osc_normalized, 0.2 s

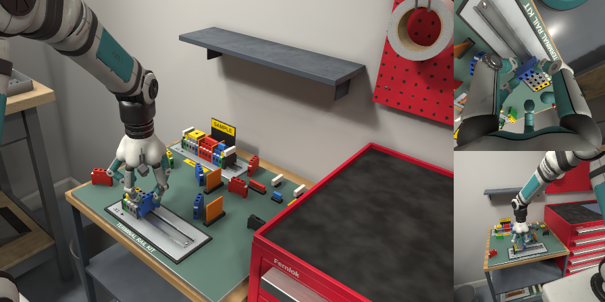R 512 188 91, 0 -1 -100, 7 100 -1, 44, tips 0 -37 147, 24 -8 148, 16 22 108, -16 22 108, -25 -9 148. Base. Camera 4 -411 650, 70 51 -50, 61 -80 3

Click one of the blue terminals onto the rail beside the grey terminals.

[-0.004, -0.001, -0.012, 0.006, -0.005, -0.001, 0.43, 0.000, 0.000, 0.000, 0.000, 0.000, 0.000, 0.000, 0.000, 0.000, 0.000, 0.000, 0.000, 0.000, 0.000, 0.000, 0.000, 0.000, 0.000]
